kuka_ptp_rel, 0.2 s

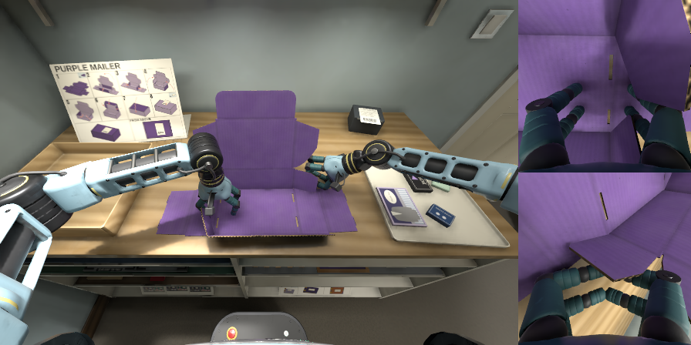R joints 92 59 -113 97 -53 34 124, 535 -166 27, 28 65 -71, 27 65 71, 0, tips 19 -5 109, 19 8 109, -19 8 109, -19 -6 109. L joints 73 40 -83 110 -103 91 160, 424 114 17, 0 0 -100, -2 100 0, 60, tips 19 38 131, 19 -38 131, -19 -38 131, -19 38 131. Torso joints 652. Base. Head 0 49. Camera 129 -1 510, 66 0 -75, 0 -100 0

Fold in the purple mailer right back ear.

R: PTP_REL {A1 -2.14, A2 -1.83, A3 2.59, A4 -0.51, A5 2.68, A6 5.75, A7 -8.19}
R: GRIP(0.2)
L: PTP_REL {A1 0.00, A2 -0.01, A3 0.00, A4 -0.05, A5 0.01, A6 -0.01, A7 -0.04}
L: GRIP(57.0)
L: SET_middle({middle_x 0.0, middle_y 0.1, middle_z 1.4})
